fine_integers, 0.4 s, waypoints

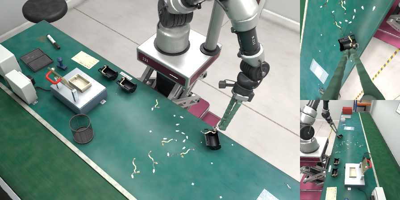R 227 401 83, 42 0 -91, -72 -60 -34, 0. Camera 884 546 982, -49 -38 -78, -64 77 2
22718,40118,8325,-25912,12845,-5686,0

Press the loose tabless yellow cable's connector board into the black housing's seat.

23305,39201,8175,-25966,12709,-5676,0
